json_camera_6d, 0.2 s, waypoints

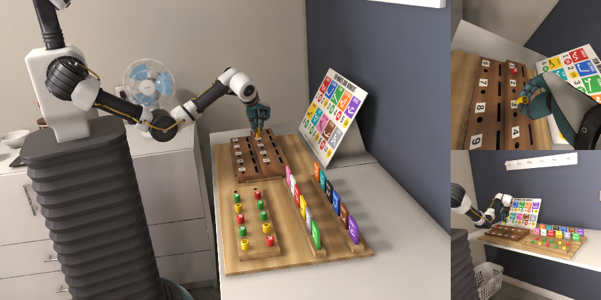R 121 -84 1533, 13 92 38, 44 -40 80, 14, tips 16 31 124, 24 59 125, 6 60 125, -10 42 56, -22 42 51. Base. Camera 1574, -12 -91 -39
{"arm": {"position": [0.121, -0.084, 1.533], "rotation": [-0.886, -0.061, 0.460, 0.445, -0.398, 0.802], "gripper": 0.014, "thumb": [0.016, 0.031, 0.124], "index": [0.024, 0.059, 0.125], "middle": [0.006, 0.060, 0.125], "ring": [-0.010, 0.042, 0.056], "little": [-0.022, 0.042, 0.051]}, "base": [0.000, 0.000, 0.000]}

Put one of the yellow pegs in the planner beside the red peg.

{"arm": {"position": [0.127, -0.090, 1.570], "rotation": [-0.884, -0.058, 0.463, 0.446, -0.401, 0.800], "gripper": 0.000, "thumb": [0.016, 0.042, 0.121], "index": [0.023, 0.056, 0.124], "middle": [0.006, 0.054, 0.122], "ring": [-0.011, 0.043, 0.056], "little": [-0.021, 0.041, 0.051]}, "base": [0.000, 0.000, 0.000]}
